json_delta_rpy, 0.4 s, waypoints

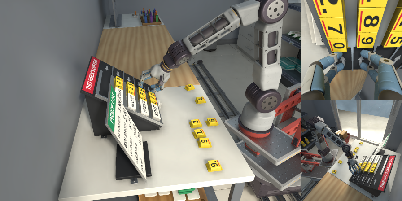R 802 -288 86, 37 -52 -77, 76 -30 57, 44, tips 18 -30 147, 18 30 147, -18 29 146, -18 -29 147. Base. Camera 1222 575 629, -38 -75 -55, -88 47 -4

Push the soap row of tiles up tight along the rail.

{"arm": {"position": {"x": 5.5, "y": 12.9, "z": 0.2}, "rotation": {"roll": 0.0, "pitch": -0.1, "yaw": 0.0}, "thumb": {"thumb_x": 0.0, "thumb_y": 0.2, "thumb_z": 0.0}, "index": {"index_x": 0.0, "index_y": 0.6, "index_z": -0.2}, "middle": {"middle_x": 0.0, "middle_y": 0.3, "middle_z": -0.1}, "ring": {"ring_x": 0.0, "ring_y": -0.3, "ring_z": 0.1}}, "base": {"forward": -0.1, "left": -0.1, "turn_left": 0.0}}
